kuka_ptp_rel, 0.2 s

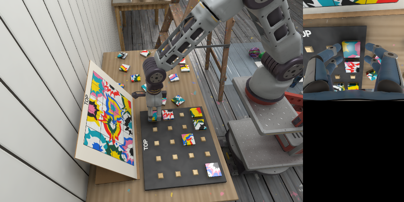R joints -7 36 103 0 40 97, 848 67 54, 1 1 -100, 0 -100 -1, 59, tips 19 -38 146, 18 37 146, -18 37 146, -18 -38 146. Torso joints 386. Camera 896 555 746, -5 -62 -78, -100 9 -1

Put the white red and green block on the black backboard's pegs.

PTP_REL {A1 2.80, A2 -1.17, A3 0.21, A4 -0.01, A5 0.90, A6 -0.55}
GRIP(59.9)
